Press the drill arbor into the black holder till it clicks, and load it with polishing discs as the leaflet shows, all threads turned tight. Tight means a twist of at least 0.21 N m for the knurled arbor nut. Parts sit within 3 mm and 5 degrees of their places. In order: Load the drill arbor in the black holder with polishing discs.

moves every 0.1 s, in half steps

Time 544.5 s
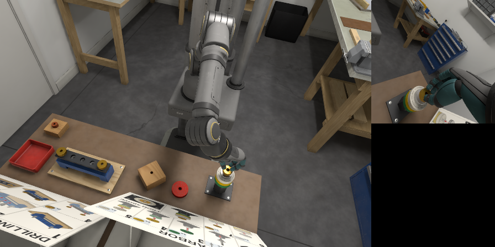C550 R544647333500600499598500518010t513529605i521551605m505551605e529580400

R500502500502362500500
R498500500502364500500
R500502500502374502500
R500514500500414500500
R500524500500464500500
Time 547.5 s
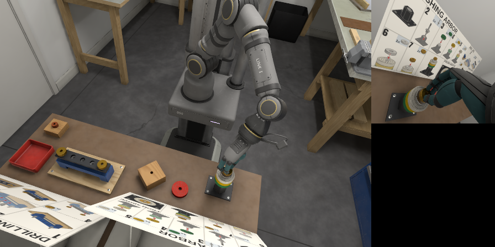C550 R545648333500600499413500451010t513527605i520550605m505550605e547573419

R498518502500640498500t500501499
R498518502500640498500m500502500
R498518502502638498500t500502499
R500518502502638498500t500503499i500501500
R500516500502618498500t501504499m501502501
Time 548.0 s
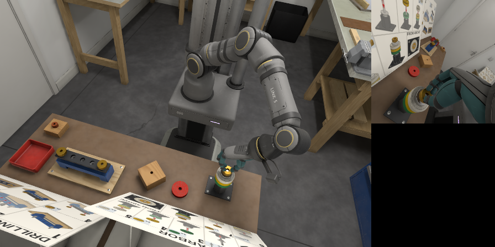C550 R544648333500600499412500547011t512526604i520548605m505550604e557589400

R500516500502576498500
Rt501505500i500502501
R498516500500512498500
Rm500502502
Rt501505499i500502501
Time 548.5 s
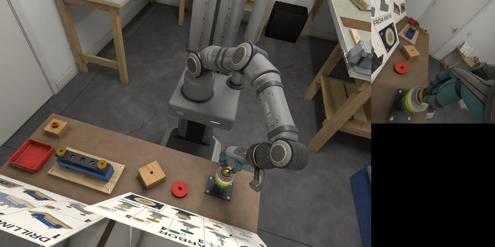C550 R544648333500600500432500573010t512527605i520549605m506551605e555595393

hold
R498506500t502506499i500503502
R500494500500496500500
R500492500500462500500t502506498i501504501
R498492502498420500500
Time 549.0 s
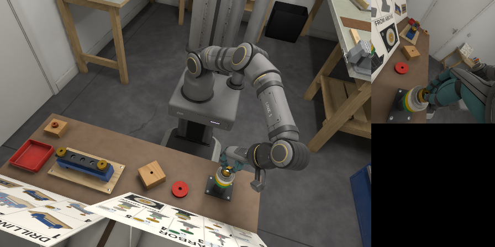C550 R545648333500600500428500570008t514531604i520551606m506552606e555594394

R498494504498384500500t500499500i500501500m500499500
R498496504498368500500t499496501i500499499m500499499
R498498502500364502500i500498499
R498498502500362502500m500499499
R500500502500362502500
